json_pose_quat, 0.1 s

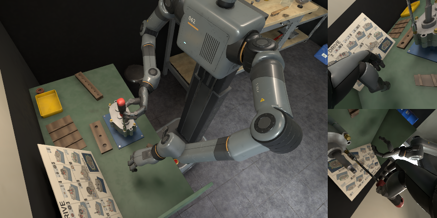R 481 -28 1094, 99 -12 -2, 12 98 -18, 18, tips 17 29 123, 25 64 125, 6 63 124, -14 62 121. L 515 153 955, 0 0 -100, -87 50 0, 46, tips 17 -16 124, 26 -78 124, 6 -78 124, -15 -78 121. Base. Camera 698 393 1807, -42 -39 -82, -77 62 10
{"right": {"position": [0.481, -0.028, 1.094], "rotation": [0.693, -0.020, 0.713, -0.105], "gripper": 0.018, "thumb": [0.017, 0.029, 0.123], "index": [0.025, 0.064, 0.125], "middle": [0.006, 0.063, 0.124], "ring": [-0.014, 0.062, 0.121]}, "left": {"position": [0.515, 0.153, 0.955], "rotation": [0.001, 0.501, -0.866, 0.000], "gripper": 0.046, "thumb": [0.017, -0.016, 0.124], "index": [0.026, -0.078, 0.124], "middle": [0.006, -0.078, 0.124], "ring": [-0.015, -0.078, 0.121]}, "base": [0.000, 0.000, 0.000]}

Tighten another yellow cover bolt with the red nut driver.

{"right": {"position": [0.480, -0.028, 1.092], "gripper": 0.004, "thumb": [0.021, 0.061, 0.110], "index": [0.023, 0.044, 0.117], "middle": [0.006, 0.053, 0.120], "ring": [-0.014, 0.058, 0.120]}, "left": {"index": [0.026, -0.078, 0.125], "ring": [-0.016, -0.078, 0.121]}}
